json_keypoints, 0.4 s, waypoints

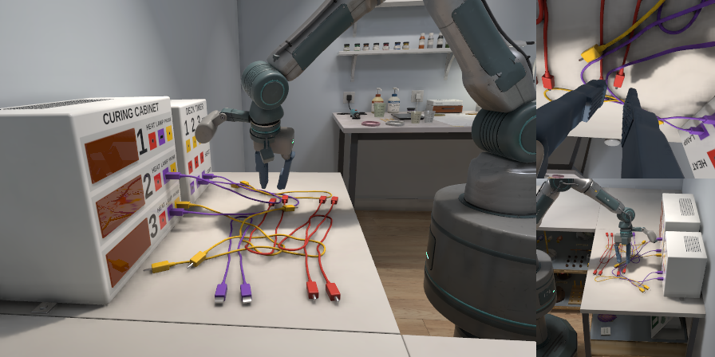R 535 218 65, 18 -34 -92, 96 24 10, 27. Base. Camera 164 904 314, 45 -84 -30, -88 -47 -3
{"arm": {"points": [512.6, 259.2, 175.3, 512.1, 212.6, 62.2, 557.4, 223.9, 67.1]}, "base": [0.0, 0.0, 0.000]}

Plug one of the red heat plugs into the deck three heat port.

{"arm": {"points": [511.4, 261.1, 149.0, 509.5, 215.1, 35.7, 555.1, 225.5, 40.5]}, "base": [0.1, 0.0, 0.000]}
